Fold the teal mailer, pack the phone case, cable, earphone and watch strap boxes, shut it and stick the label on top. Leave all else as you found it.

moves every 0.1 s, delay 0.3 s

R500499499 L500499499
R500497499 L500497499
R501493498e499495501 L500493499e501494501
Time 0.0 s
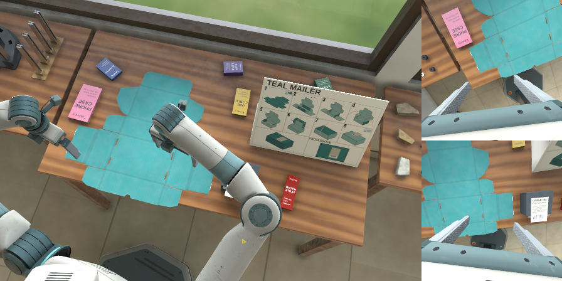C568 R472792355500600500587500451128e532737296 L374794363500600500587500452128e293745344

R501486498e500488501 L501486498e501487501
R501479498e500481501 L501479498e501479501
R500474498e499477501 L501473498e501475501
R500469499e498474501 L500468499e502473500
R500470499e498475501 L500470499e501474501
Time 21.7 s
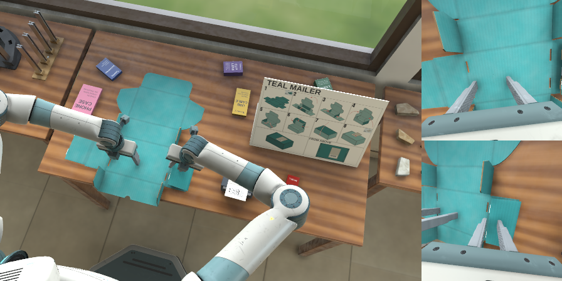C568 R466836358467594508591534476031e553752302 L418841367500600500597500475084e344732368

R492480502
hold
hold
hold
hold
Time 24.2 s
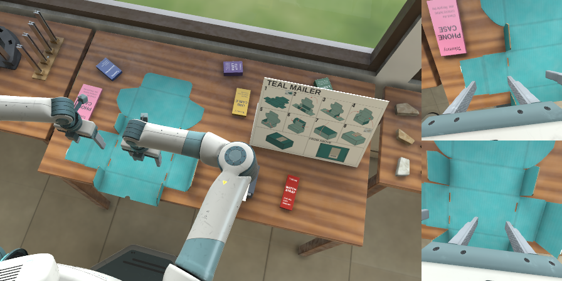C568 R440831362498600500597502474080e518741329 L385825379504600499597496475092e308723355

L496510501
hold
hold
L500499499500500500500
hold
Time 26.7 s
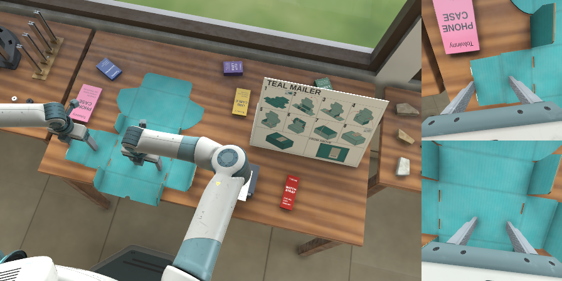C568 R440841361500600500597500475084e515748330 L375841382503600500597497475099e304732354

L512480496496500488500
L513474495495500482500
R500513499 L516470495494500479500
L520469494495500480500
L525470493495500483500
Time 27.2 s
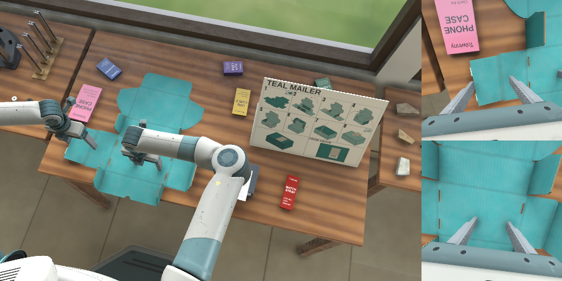C568 R440841361500600500597500475084e515748330 L375836382510600498596490475101e302730352

L533475491496501487500e499498499
L539482489
L544493488
L543504488499501494505
L536518489
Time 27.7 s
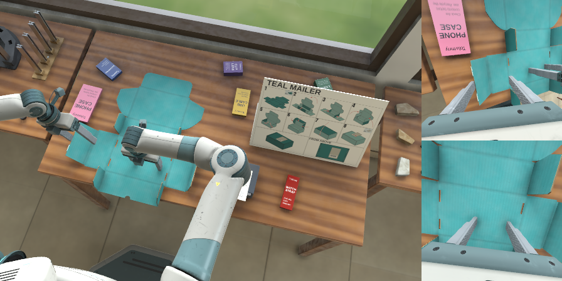C568 R440841361500600500597500475084e515748330 L382822380528596493593471476099e293729346

L526530492499501495483
L514541496
L508538498499501495474e507520505
L503529498500500497500e502514502
L501524498500500498484
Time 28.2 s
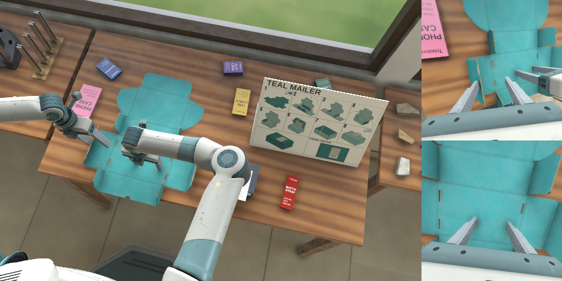C568 R440841361500600500597500475084e514748330 L396822376529595492592470476076e303728353

L503515498
L508503498500500499496
L515487496500500500500
L521474494
L520468495
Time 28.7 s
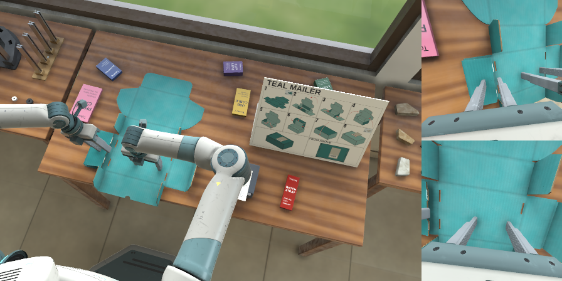C568 R440841361500600500597500475084e514748330 L398836376533594491591466476031e305735354

L515469497
L509480498
L504490499
hold
hold
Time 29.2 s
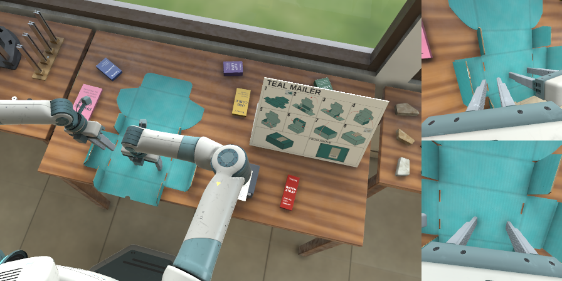C568 R440841361500600500597500475084e514748330 L405825374533594491591466476030e308731356

hold
hold
hold
L501501500
L501501501
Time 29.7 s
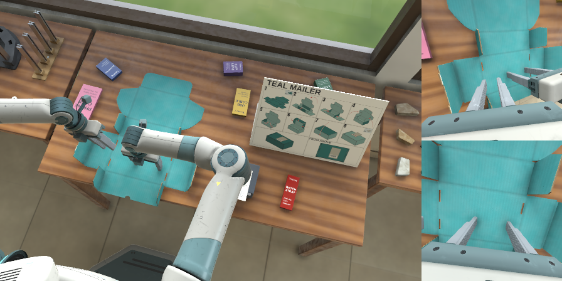C568 R440841361500600500597500475084e514748330 L406824374533594491591466476030e308729356

L501501501e502498501
hold
hold
hold
L497497491505516502500
L493493482510531504511
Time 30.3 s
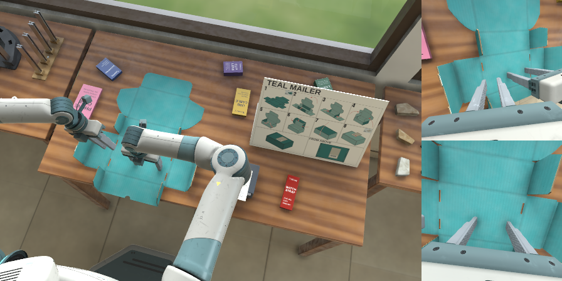C568 R440841361500600500597500475084e514748330 L406824374533594491591466476030e308729356

L491490476513541505500e505486501
L491490476514543505519
L491491476513544505500
L491490477513544505518
L491490477513543505500e507485501
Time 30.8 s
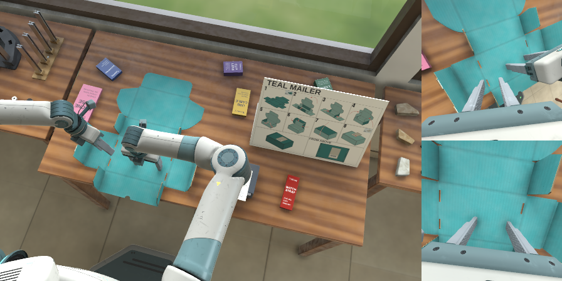C568 R440841361500600500597500475084e514748330 L404822369527596492580473447041e309727356

L492490477514543505518
L492490477514543505500
L492492479513542505533
L493500482510535505500
L496509487508526504500
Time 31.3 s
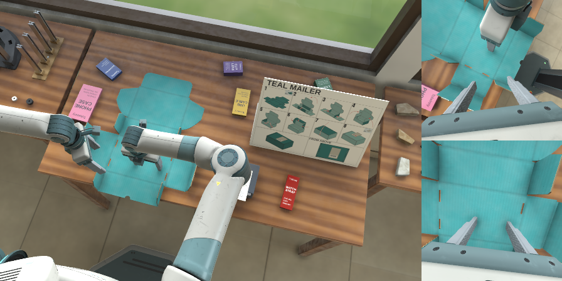C568 R440841361500600500597500475084e514748330 L400817358516599499527495404095e310720356

L498510493504514502500
hold
L500502499500501500500
hold
hold
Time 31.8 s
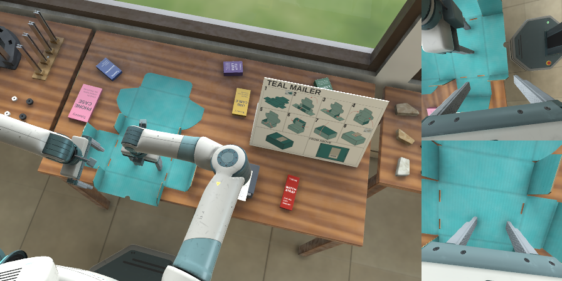C568 R440841361500600500597500475084e514748330 L397818351511599508478510403128e312718357

L500509500e503503502
L499519500
L500524501
L500523501
L501518502
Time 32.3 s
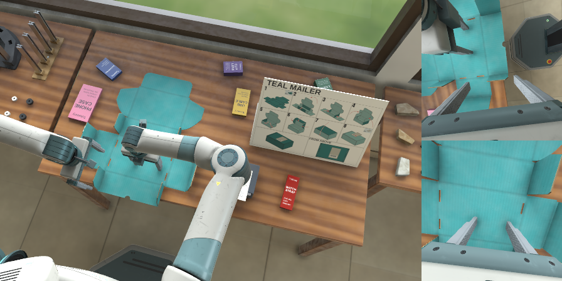C568 R440841361500600500597500475084e514748330 L397819351511599508476511404128e313719357

L501513503
L501508504
L501504505
L502501506
L502499506
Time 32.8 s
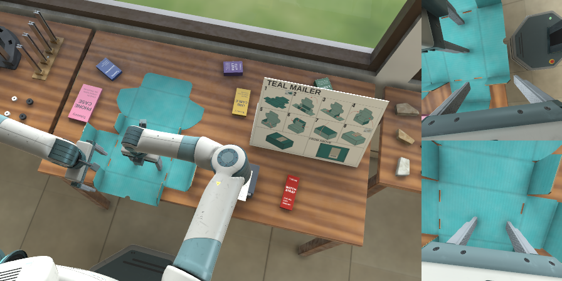C568 R440841361500600500597500475084e514748330 L397829351511599508476510404128e314725359

L503494507
L503488510
L504482515
L505480521
L507481527
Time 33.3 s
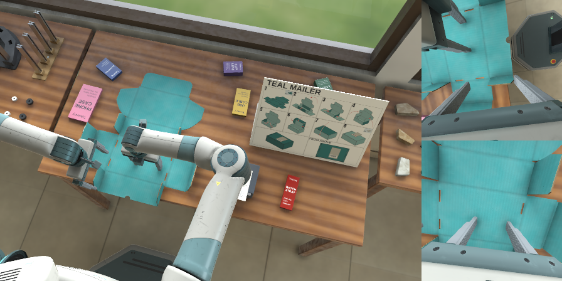C568 R440841361500600500597500475084e514748330 L397830353511599508476510404128e315725359

L509483534e506486500
L511488538501500500500
L511494541
L511501541
L509508539
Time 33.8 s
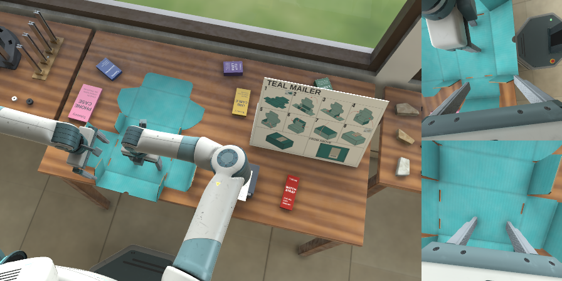C568 R440841361500600500597500475084e514748330 L400821362511599506476509403128e315719358

L508513532
L506515524
L504514516
R501513498 L502510510e504503502
L502501507502500500500
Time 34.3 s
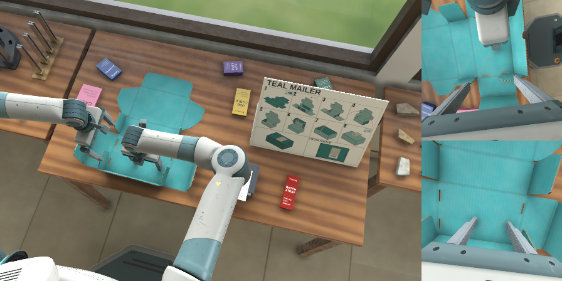C568 R440841361500600500597500475084e514748330 L404819377511599505475507403128e320719360

L503493510501500500500
L506490524497500501500
L509492536492500502500
L510503539490501503500
L510514533490501503500
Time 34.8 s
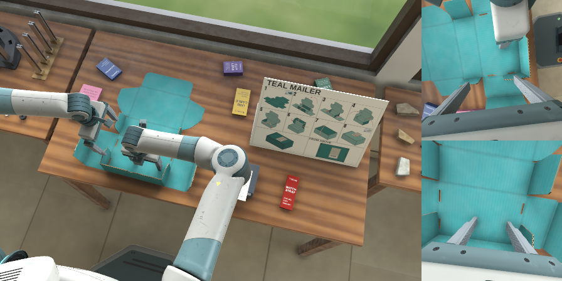C568 R440841361500600500597500475084e514748330 L405821383510599504475507403128e323720362

L506522519494501502500e527519509
L503525508
L500522500
L499517497
L499510497
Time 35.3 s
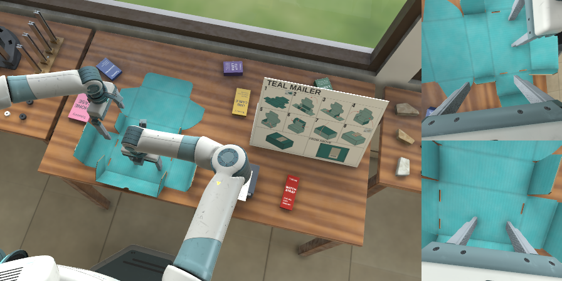C568 R440841361500600500597500475084e514748330 L409823398506599490474492404128e335726366

hold
hold
hold
L501500499
L500501498
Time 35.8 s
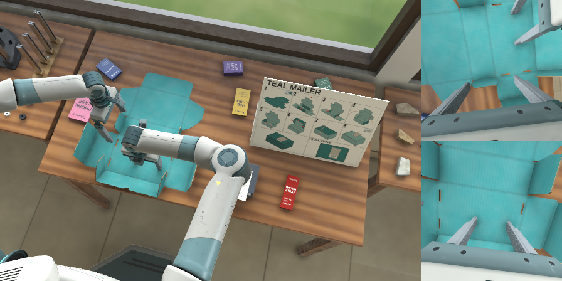C568 R440841361500600500597500475084e514748330 L409830398506599491474493404128e336730366

L500501496
L499500495
L499494492
L498488490499501500500
L496483485
L494480480497500501500
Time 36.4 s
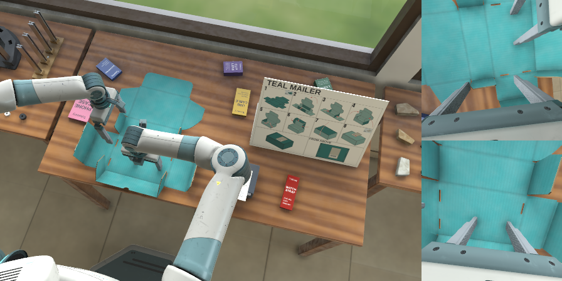C568 R440841361500600500597500475084e514748330 L409830397506599491474493404128e336730366

L492480473495500502500e491485496
L491481468493501502500
L490485465492501502500
L490490463492501502500
L490497463493501502500
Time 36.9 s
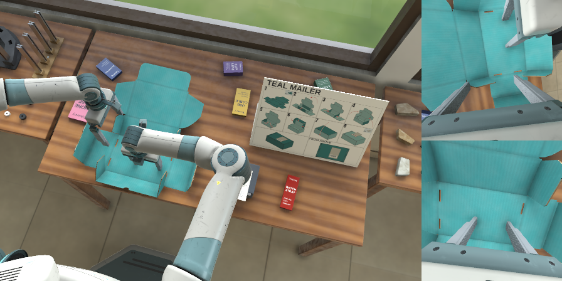C568 R440841361500600500597500475084e514748330 L407822391506599490474492404128e331724365

L490504464e491499497
L491509468e493502498
L492512473
L494512477
L495512481497500501500
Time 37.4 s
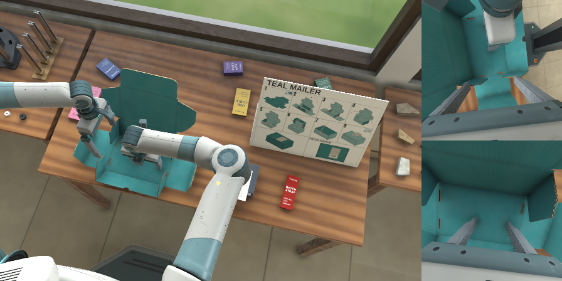C568 R440841361500600500597500475084e514748330 L403817376505599484473486405128e325720362

L496512488500499501500
L498511495502499500496
L500508502
L501506505496500501488
L502505509494500502500
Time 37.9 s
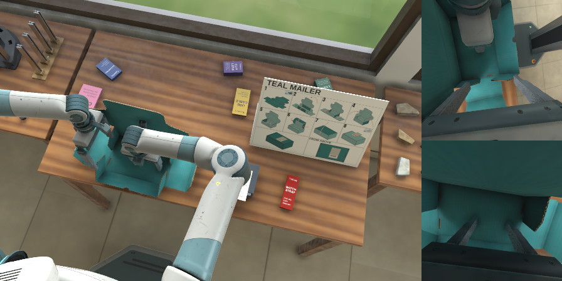C568 R440841361500600500597500475084e514748330 L401820367505599484473486405127e321721361

L503507511495500502483
L503509514499500501500
L504510513504500499481e505502502
L503513513509499498500e500500500
L502512509512499497486e498500499
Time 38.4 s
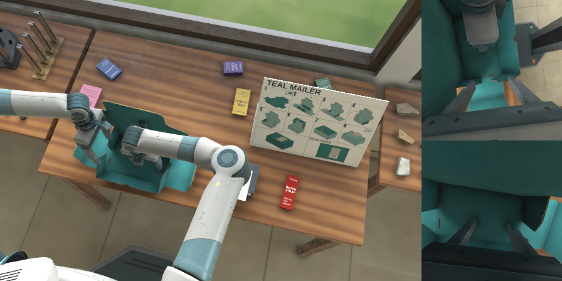C568 R440841361500600500597500475084e514748330 L402820370505598483473485405092e323722362

L501513506509499498500e496502499
L501512502504500499486e501504501
L500513500
L500510500
hold
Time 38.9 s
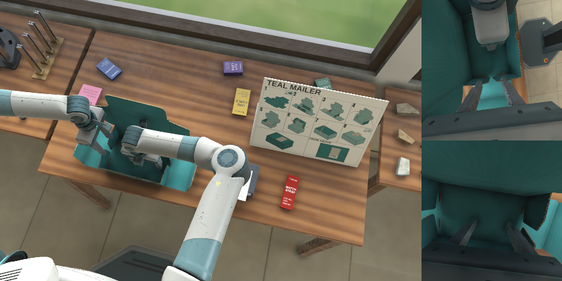C568 R440841361500600500597500475084e514748330 L403822375507600495474497403056e322720361

hold
R502490498
R504467498
R509447498e513465497
R515440497501500501489e521461493
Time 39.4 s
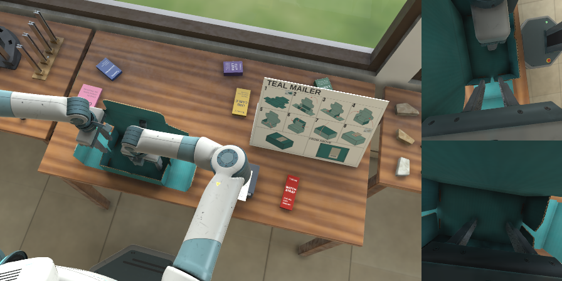C568 R440841361500600500597500475084e514748330 L403823375508600497474499403039e322721361

R526447495500500502500e530465486
R537455494500500503482
R550464492500500505500
R559472489501500506494
R567481487502500508500
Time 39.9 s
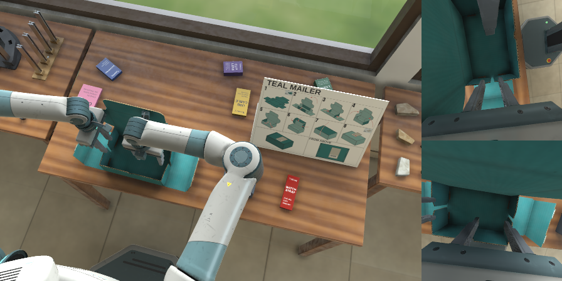C568 R447819360499600501597502475065e522735327 L403823375508600497474499403039e322720361

R569487486502500508500e564501443
R564495486502501508500e556506443
R553504488501501507497e544509450
R537516491501500506500e528516465
R521524495e516517480
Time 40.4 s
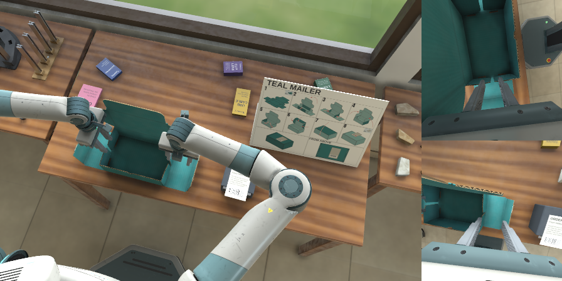C568 R475809355487599504596513475059e550731307 L403823375508600497474499403040e322721361

R509520498e506512492
R503511500500500500500
hold
hold
hold
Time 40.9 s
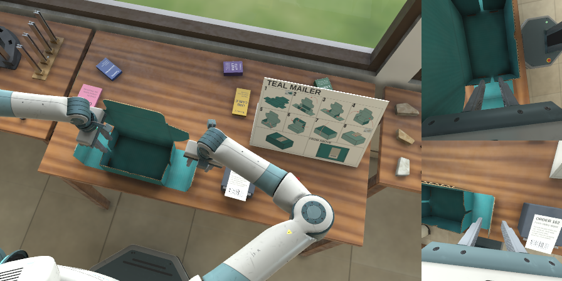C568 R488815352480598505595520475056e563736292 L403823375508600497474499403039e322720361

hold
hold
R498500501
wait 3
R497514501
R494528501500501500496
R493536501
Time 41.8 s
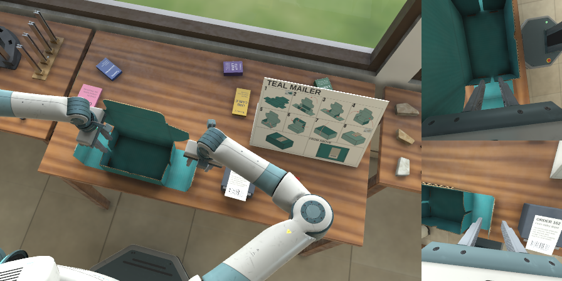C568 R488816352480598505595520475056e563736292 L403823375508600497474499403039e322720361

R493532501500501500483
R495523501
R497514501500500500475
R498506501
R498500500500500500490
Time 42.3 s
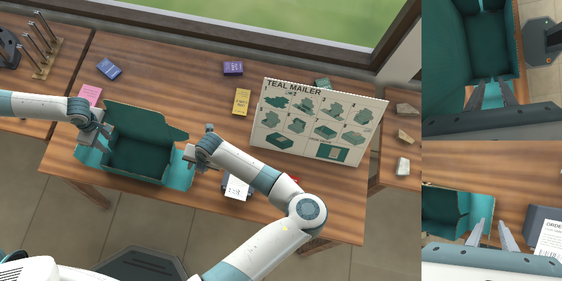C568 R486827353480598505595520474036e561743294 L404823375508600497474499403039e322720361

R496489500499500496500e492490511
R494479501498500490500e483479523
R486471503495500482500e466469543
R479468506493500476500e448465555
R471468508492500472500e428464564
